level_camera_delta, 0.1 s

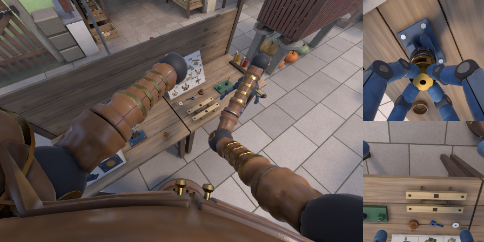R 371 726 562, 0 100 0, -99 0 15, 195, tips 0 -110 179, 109 0 179, 0 109 179, -109 0 179. L -359 888 432, 0 100 0, -79 -1 62, 23, tips 0 20 179, 21 0 179, 0 -22 178, -21 0 178. Base. Camera 1057, 0 87 49, 100 0 0

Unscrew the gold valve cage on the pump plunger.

R500500500t500500500m500500500 L501500499500506499487t500497498i495500498m500504498r505500498 B500500500
